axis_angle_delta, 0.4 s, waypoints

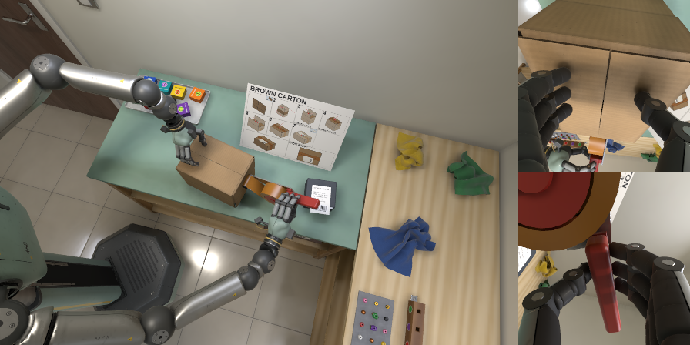R 857 -284 215, 85 53 2, -25 36 90, 16, tips 0 -19 145, 23 13 145, 0 15 146, -23 16 147. L 658 55 211, 12 -34 -93, 84 53 -9, 70, tips 0 44 145, 23 -43 146, 0 -44 147, -23 -44 147. Base. Camera 614 -452 1224, 18 29 -94, 85 -53 0

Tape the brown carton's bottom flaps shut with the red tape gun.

right position: 0.0 0.4 2.9; rotation: 0.79 0.52 0.33 1.4; gripper: 0.1; thumb: 0.0 3.2 -1.7; index: 0.0 -1.2 -0.5; middle: 0.0 -1.7 -0.8; ring: 0.0 -2.2 -1.0
left position: -0.1 0.0 -0.8; rotation: -0.48 0.88 -0.05 0.6; gripper: 7.7; thumb: 0.0 0.6 0.0; index: 0.0 -0.2 0.1; middle: 0.0 0.0 0.0; ring: 0.0 -0.1 0.0
base: 0.0 0.0 0.0
